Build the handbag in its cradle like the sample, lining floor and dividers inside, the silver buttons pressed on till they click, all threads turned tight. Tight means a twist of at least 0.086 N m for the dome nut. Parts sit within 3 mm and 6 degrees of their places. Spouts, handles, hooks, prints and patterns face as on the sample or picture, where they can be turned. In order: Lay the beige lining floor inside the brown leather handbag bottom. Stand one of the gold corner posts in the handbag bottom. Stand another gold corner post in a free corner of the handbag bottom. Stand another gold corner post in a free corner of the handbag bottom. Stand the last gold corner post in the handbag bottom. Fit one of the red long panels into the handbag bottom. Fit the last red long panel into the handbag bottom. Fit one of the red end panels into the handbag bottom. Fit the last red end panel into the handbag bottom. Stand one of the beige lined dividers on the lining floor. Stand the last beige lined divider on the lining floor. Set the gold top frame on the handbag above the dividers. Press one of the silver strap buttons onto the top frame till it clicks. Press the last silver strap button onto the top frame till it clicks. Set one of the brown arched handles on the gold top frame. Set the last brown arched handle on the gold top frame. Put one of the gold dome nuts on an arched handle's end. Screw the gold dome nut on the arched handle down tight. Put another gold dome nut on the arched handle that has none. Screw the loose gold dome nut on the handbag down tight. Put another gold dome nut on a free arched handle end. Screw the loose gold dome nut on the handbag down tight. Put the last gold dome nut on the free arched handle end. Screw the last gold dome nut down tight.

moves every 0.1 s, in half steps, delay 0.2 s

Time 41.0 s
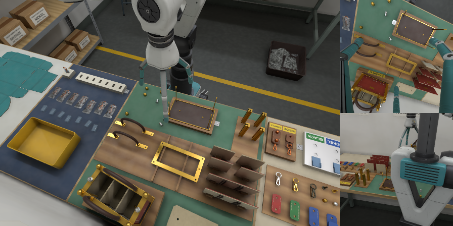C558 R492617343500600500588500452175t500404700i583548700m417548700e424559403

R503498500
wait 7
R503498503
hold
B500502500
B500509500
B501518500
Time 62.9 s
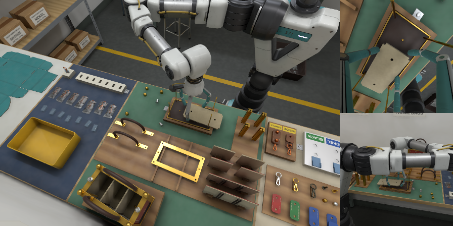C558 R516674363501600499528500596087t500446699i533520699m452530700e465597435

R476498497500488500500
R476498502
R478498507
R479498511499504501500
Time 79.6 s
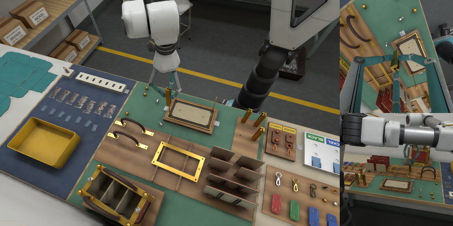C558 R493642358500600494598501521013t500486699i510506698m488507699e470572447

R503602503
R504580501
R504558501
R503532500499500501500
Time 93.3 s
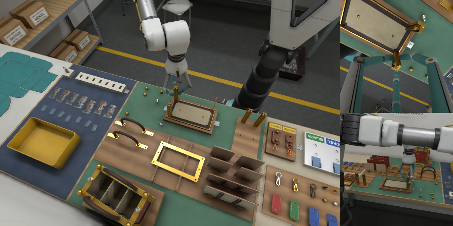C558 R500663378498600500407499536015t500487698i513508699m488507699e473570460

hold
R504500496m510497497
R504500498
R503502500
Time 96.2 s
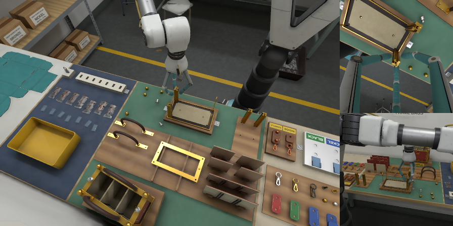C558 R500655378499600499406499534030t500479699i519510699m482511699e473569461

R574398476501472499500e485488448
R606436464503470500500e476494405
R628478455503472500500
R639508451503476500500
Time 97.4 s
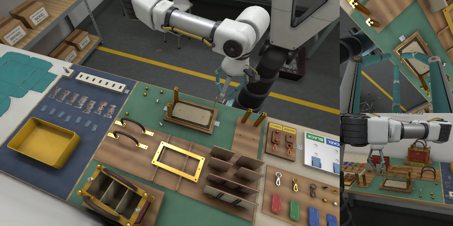C558 R550646360499600500400499497030t500479699i519510699m482511699e472574405

R613526462499484499500
R591518472499486499500e560518414
R557512482
hold
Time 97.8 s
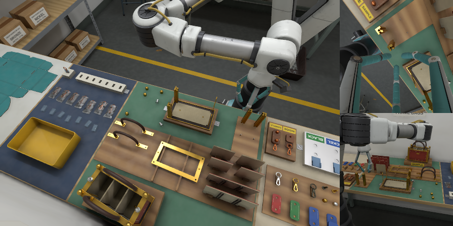C558 R570650353500600500401500486030t500479699i519510699m482511699e484580379

R511500500
hold
hold
hold
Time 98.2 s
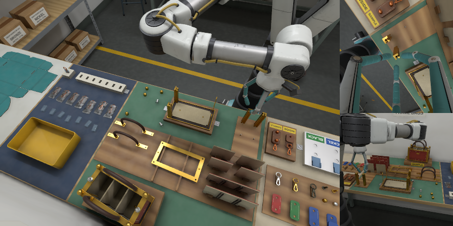C558 R575652351500600500401500484030t500479699i519510699m482511699e489581372

R503516500
R503534500
R503558500501502501500
R503572500
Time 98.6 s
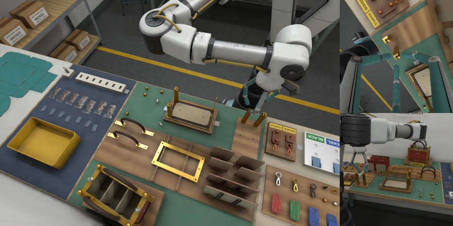C558 R575653351500600500401500484030t500479699i519510699m482511699e489582372

R501572501
R501560501
R501538501
hold
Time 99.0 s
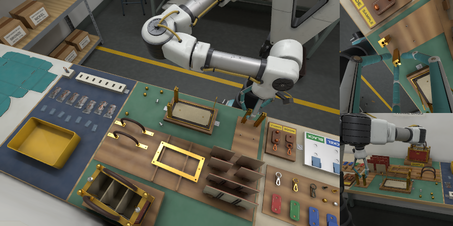C558 R575665351500600501401500484030t500479699i519510699m482511699e490589374

hold
Rt500503500i498499500m501499500
Rt500508500i493497500m506496500
Rt500502500i499500500m501499500
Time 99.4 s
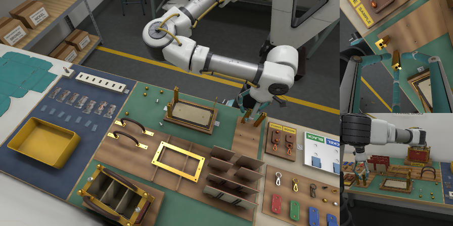C558 R575667351500600500401500484030t500479699i519510699m482511699e490590374

Rt500505498i494497498m506497498
Rt500509497i490494496m511494496
Ri490494497m510494497
hold
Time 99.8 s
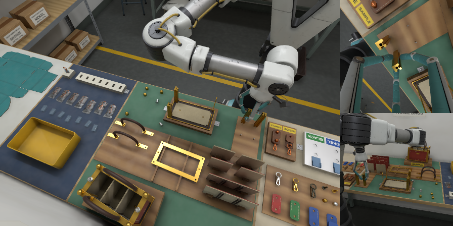C558 R575667351500600500401500484017t500486698i513507698m487508698e490590374

hold
Rm509493497
Ri493497498
hold
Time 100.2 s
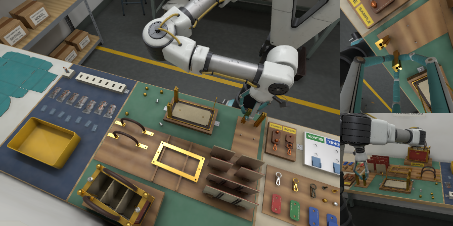C558 R575667351500600500401500484015t500487698i511506698m487508698e490590374

hold
R504482501
R500464500500504500500
R487444496500518500500
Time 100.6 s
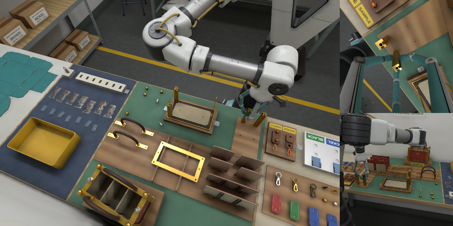C558 R575667351500600500401500484015t500487698i511507698m487508699e490590374

R467434494500538500500
R450428489500558500500
R439424490500570500500
R433420487500578500500
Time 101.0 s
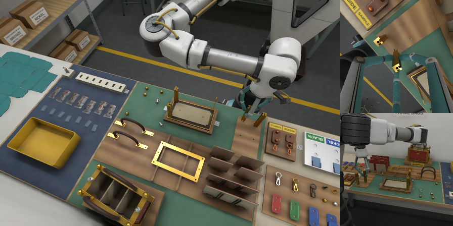C558 R571658350500600500400500500015t500487698i511507698m487508699e487585377

R432418489500582500500
R431418486500584500500
R433418487501584501500t500506498m508492496e466454555
R433422487501582501500e468456555
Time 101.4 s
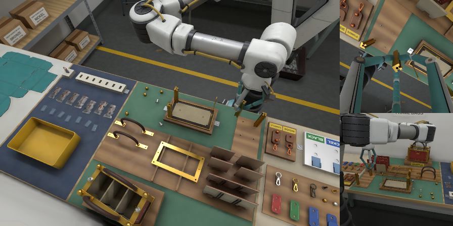C558 R561647348500600500407500538015t500487698i511507698m487508699e481581384

R431428486501582501500e470456557
R430442488501582501500
R427458485499582501500
R431478486500576500500
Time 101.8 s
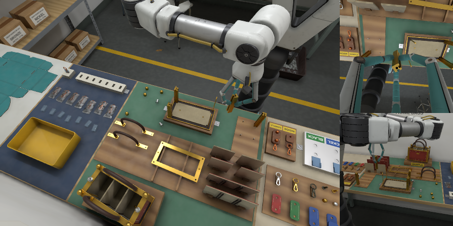C558 R550635346501600500434500575015t500486698i511507698m487507698e476574392

R436496487499568501500
R449508491501554501500
R461512492500538503500
R480510495500522503500
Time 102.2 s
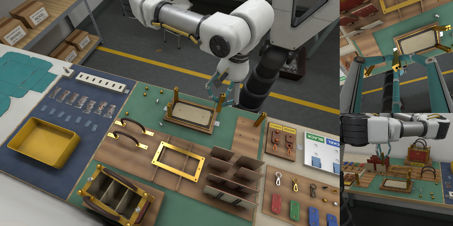C558 R537632344501600500473500596015t500486698i511507698m487507698e472571402

R491504498
R500500500500504500500
hold
Ri495497498m510493496
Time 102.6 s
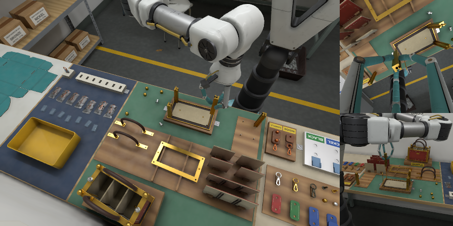C558 R534633343500600500483500599015t500486698i511507698m487507698e472571404

hold
R503500500
R504504498501498501500
R506508497
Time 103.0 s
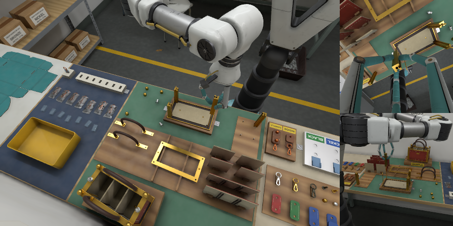C558 R534633343500600500483500599015t500486698i511507698m487507698e472571404

R506510497
R504510498
R503512500
R503510500
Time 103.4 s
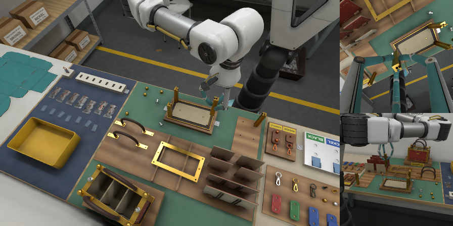C558 R534635342500600501482499598015t500486698i511507698m487507698e472572403

hold
hold
hold
hold
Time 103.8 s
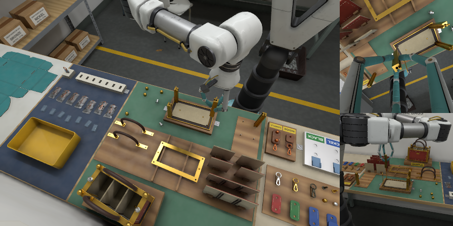C558 R534637342500600501482499598015t500486698i511507698m487507698e472573403

R503518503t499507498i496497499
R504542501
R504576501
R503598500
R503606500497500500500
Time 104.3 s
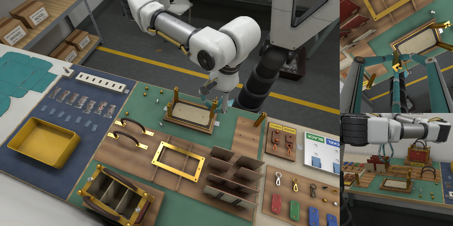C558 R534642342500600501482499598015t500487698i512506699m487507698e472575404

R503602500e502538515
R503582500
R503558500
R503534500
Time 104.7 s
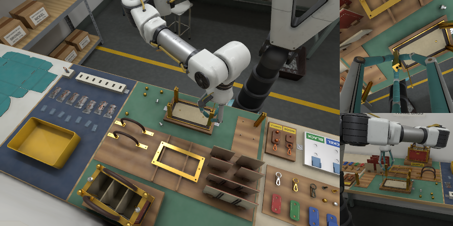C558 R534657342500600501482499598015t500487698i512506699m487507698e473581405

hold
R502504504501500501500
R500500508
hold
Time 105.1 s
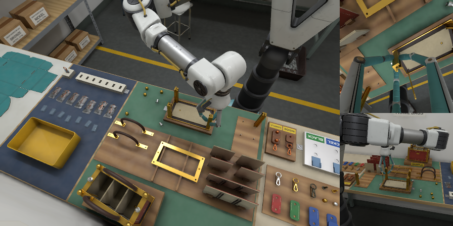C558 R534663342500600500482500598015t500487698i512506699m487507698e473584405

R500500506
R502502504
R501502501t499506498i494498498m510492496
R503504500
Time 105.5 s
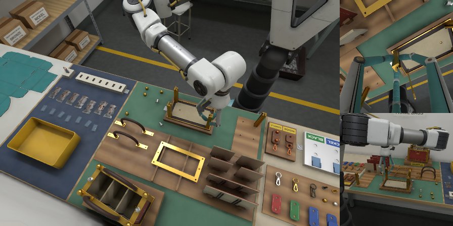C558 R534663343499600501482499598015t500486699i511506698m487507698e473584405

hold
R504500498
R506498497
hold
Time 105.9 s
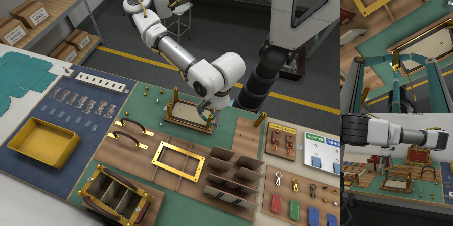C558 R534664343499600501482499598015t500486699i511506698m487507698e473584405

R504498498t500505499i497499499m507494498
Rt500502499i499500499m502498499
Rt500499500i501500500m499500500
Rt500499500i501500500m499501500
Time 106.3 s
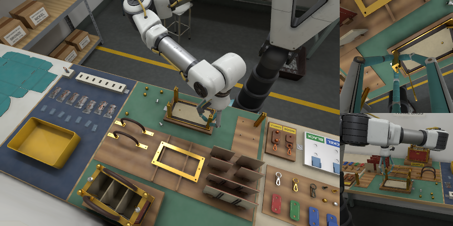C558 R534664342499600501482499598015t500486699i511507698m487507699e473584405

Rt500498500i501501500m499501500
Rt500497500i502501500m498501500
Rt500497500i503502500m498501500
Rt500497500i504502500
Rt500498500i503502500m498501500
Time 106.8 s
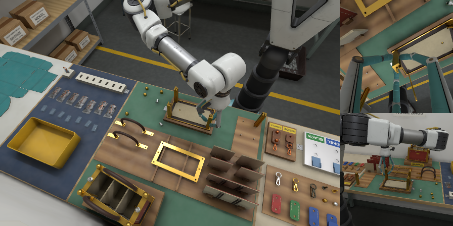C558 R534664342499600501482499598022t500482699i514508698m484509699e473584405

Rt500498501i503501501
Ri502501501m498501501
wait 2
R503480500
R503458500
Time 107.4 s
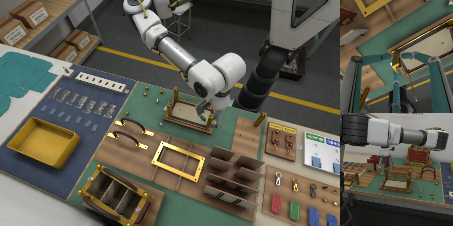C558 R534664342499600501482499598030t500479700i518510699m481511700e473584405

R506426500
R514404502
R537390504
R565394506
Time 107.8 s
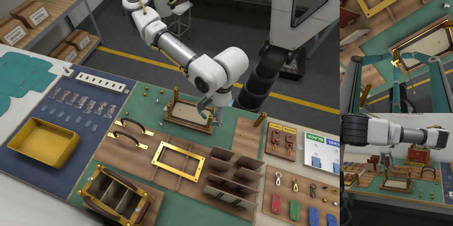C558 R535656342499600501482499598030t500479700i518510699m481511700e473581404

R601418508500500500500
R625450509e537488404
R641482512e553504389
R646500512e563512384
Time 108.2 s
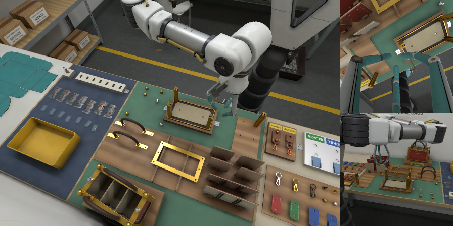C558 R545642343499600500482499598030t500479700i518510699m481511700e474577397

R648518513e573526385
R644530512499502499500e583532392
R631540511
R615546510
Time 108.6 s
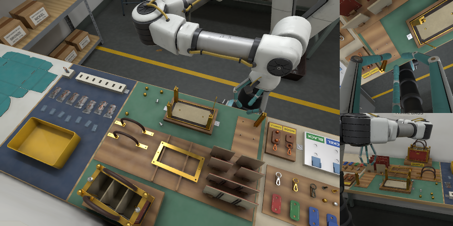C558 R570643345499600501483499598030t500479700i518510699m481511700e488579373

R588542507
R563536506
R536520503
R519510503
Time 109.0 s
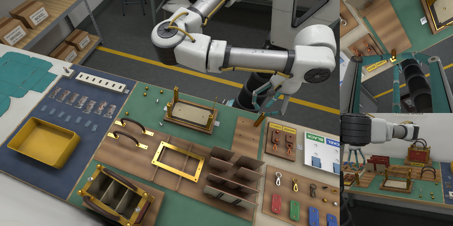C558 R585650346499600500483500599030t500479700i518510699m481511700e498584363

hold
hold
hold
R501516501
R501534501
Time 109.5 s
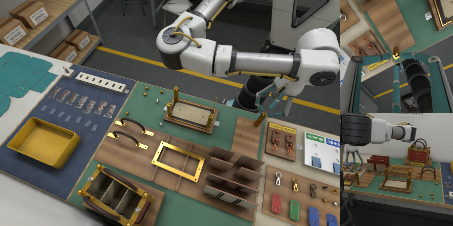C558 R588652346500600500483500599030t500479700i518510699m481511700e501586361

R501558501
R503572500
R503572500
R503560500
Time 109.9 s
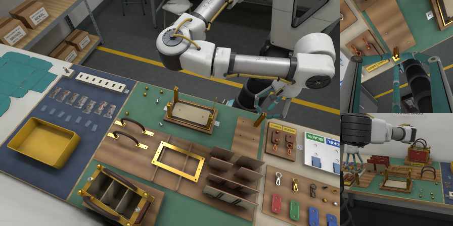C558 R588656346500600500483500599030t500479700i518510699m481511700e501589362

R501538501
hold
hold
Rt500503500i498499500m503498500
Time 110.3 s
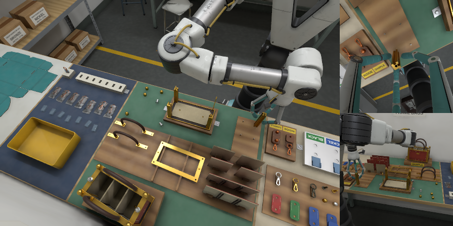C558 R588667346500600500483500599030t500479700i518510699m481511700e501594364

Rt500506500i493496500m508496500
Ri491495500m505497500
Rt500506500i496498500m505497500
Rt500502499m502499499
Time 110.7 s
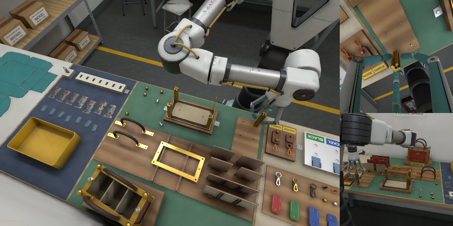C558 R588667346500600500483500599023t500483700i516509699m485509700e501595364

Rt500505498i495497498m508495497
Rt500506497i493496497m509494496
Rt500505498i495497498m507495497
Ri495497498m507494497
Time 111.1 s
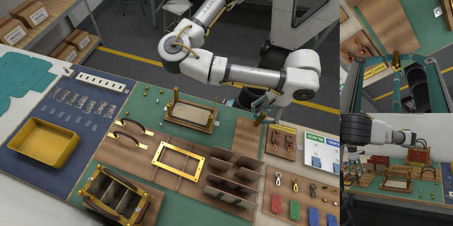C558 R588667346500600500483500599016t500485699i511507699m488508700e501595364

Rt500505499
hold
Ri494498498
Rt500506498m508494497
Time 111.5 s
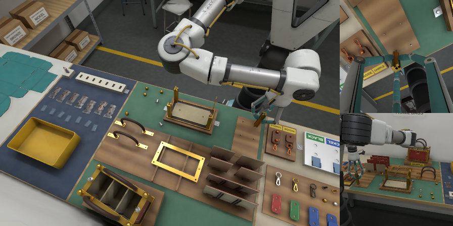C558 R588667346500600500483500599014t500486699i511506699m488508699e501595364

Rm508493497
Ri494497498
R504490501
R504474501
